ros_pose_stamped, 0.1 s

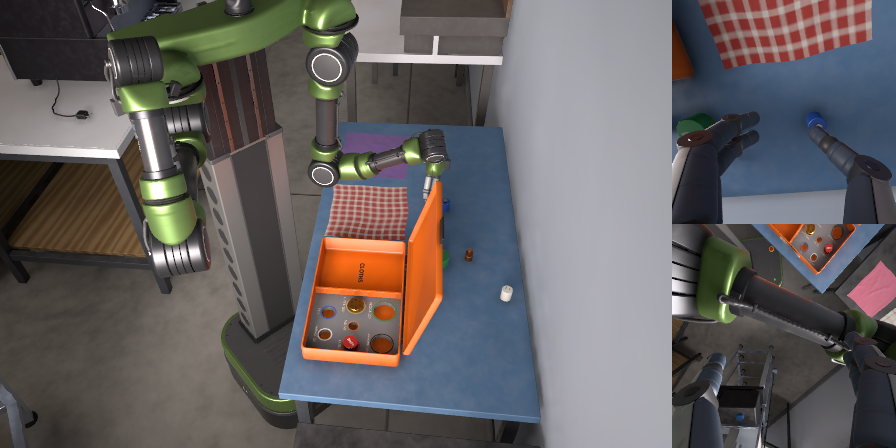R 235 -342 661, 0 0 -100, 100 0 0, 126, tips 0 -75 146, 12 74 147, -12 74 147. L 275 445 121, 2 -3 -100, -50 86 -4, 53, tips 0 36 145, 12 -34 146, -12 -35 146. Base. Camera 1193 -590 1334, -58 41 -70, 61 79 -5
right_pose: {position: {x: 0.2350, y: -0.3416, z: 0.6606}, orientation: {x: -0.707, y: -0.707, z: 0.001, w: 0.001}}
right_gripper: {position: 0.1261}
right_thumb: {thumb_x: 0.0000, thumb_y: -0.0748, thumb_z: 0.1456}
right_index: {index_x: 0.0115, index_y: 0.0736, index_z: 0.1467}
right_middle: {middle_x: -0.0115, middle_y: 0.0736, middle_z: 0.1467}
left_pose: {position: {x: 0.2754, y: 0.4448, z: 0.1207}, orientation: {x: -0.262, y: 0.965, z: -0.019, w: 0.007}}
left_gripper: {position: 0.0532}
left_thumb: {thumb_x: 0.0000, thumb_y: 0.0358, thumb_z: 0.1452}
left_index: {index_x: 0.0115, index_y: -0.0345, index_z: 0.1464}
left_middle: {middle_x: -0.0115, middle_y: -0.0346, middle_z: 0.1465}
base: {forward: 0.0000, left: 0.0000, turn_left: 0.000}

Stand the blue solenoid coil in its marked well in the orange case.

right_pose: {position: {x: 0.2354, y: -0.3410, z: 0.6607}, orientation: {x: -0.707, y: -0.707, z: 0.002, w: 0.001}}
left_pose: {position: {x: 0.2706, y: 0.5065, z: 0.0842}, orientation: {x: -0.334, y: 0.943, z: -0.005, w: 0.002}}
left_gripper: {position: 0.0535}
left_thumb: {thumb_x: 0.0000, thumb_y: 0.0355, thumb_z: 0.1452}
left_index: {index_x: 0.0115, index_y: -0.0343, index_z: 0.1464}
left_middle: {middle_x: -0.0115, middle_y: -0.0345, middle_z: 0.1465}
base: {forward: 0.0000, left: 0.0001, turn_left: 0.000}
